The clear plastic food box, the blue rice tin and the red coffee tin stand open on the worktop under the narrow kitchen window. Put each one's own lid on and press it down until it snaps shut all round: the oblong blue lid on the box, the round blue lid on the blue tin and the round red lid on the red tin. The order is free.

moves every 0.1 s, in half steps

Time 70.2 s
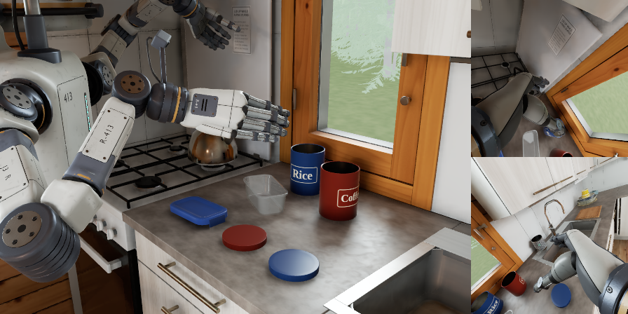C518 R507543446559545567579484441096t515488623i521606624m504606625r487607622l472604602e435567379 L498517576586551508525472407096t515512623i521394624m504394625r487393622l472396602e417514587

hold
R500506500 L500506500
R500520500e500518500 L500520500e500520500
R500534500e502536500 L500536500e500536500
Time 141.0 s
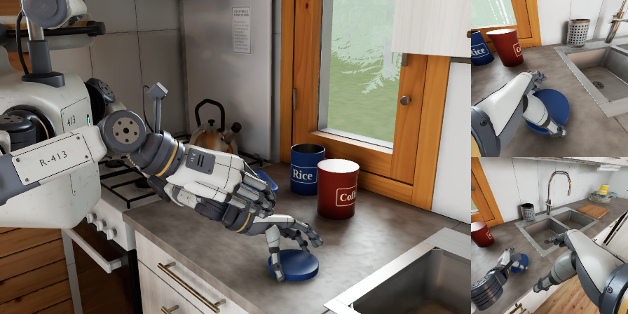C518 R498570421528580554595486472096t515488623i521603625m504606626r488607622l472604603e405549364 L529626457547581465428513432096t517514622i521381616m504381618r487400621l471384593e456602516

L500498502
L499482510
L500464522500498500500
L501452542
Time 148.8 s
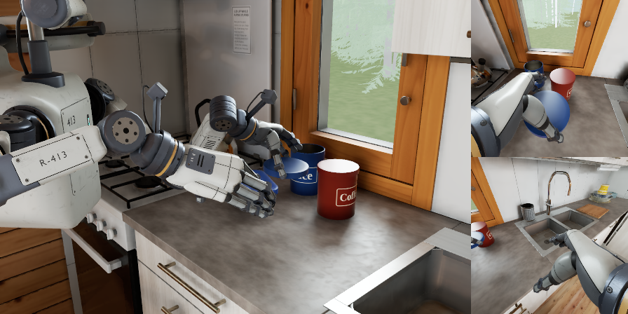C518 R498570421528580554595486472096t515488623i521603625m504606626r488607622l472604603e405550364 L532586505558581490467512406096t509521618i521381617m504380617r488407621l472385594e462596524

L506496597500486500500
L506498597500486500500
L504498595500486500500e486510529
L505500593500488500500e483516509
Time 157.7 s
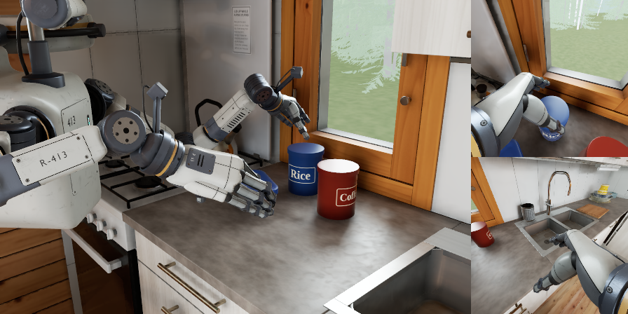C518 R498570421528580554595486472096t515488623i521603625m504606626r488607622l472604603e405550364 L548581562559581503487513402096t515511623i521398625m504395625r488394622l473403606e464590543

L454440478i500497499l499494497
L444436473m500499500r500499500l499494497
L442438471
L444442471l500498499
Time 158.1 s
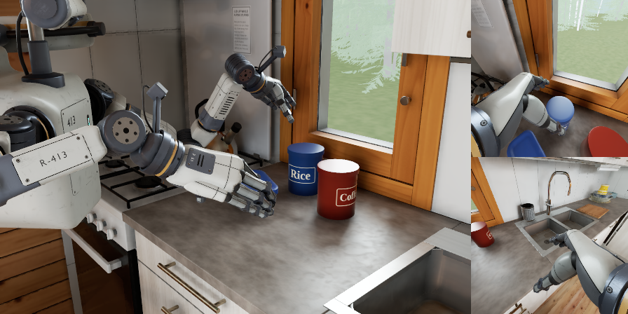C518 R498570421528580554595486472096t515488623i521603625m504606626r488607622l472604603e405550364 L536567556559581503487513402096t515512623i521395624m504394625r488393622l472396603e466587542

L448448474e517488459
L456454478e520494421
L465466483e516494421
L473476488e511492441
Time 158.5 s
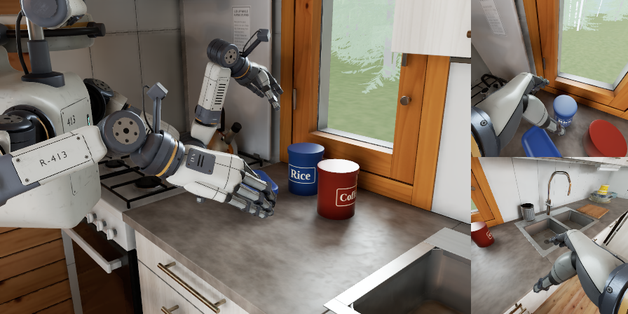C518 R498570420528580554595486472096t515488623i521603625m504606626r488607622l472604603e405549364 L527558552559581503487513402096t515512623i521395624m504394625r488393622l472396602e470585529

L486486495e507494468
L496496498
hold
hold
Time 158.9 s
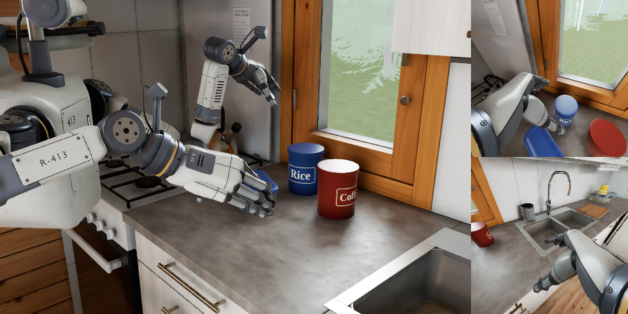C518 R498570421528580554595486471096t515488623i521603625m504606626r488607622l472604603e405550364 L526557551559581503487513402096t515512623i521395624m504394625r488393622l472396602e471584525

hold
hold
hold
hold
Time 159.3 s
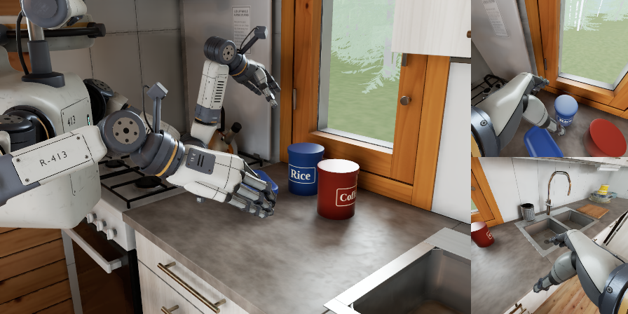C518 R498570421528580554595486471096t515488623i521603625m504606626r488607622l472604603e405550364 L526557551559581503487513402096t515512623i521395624m504394625r488393622l472396602e471584525

hold
hold
hold
hold
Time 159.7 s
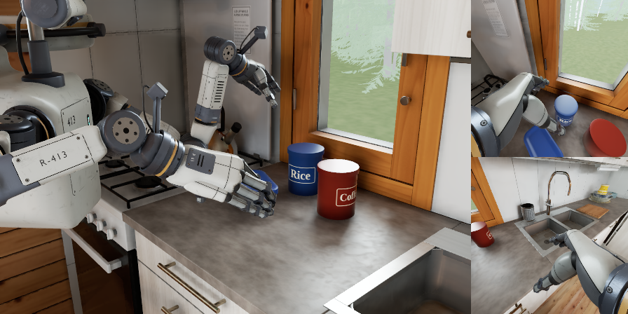C518 R498570421528580554595486471096t515488623i521603625m504606626r488607622l472604603e405550364 L526557551559581503487513402096t515512623i521395624m504394625r488393622l472396602e471584525

done
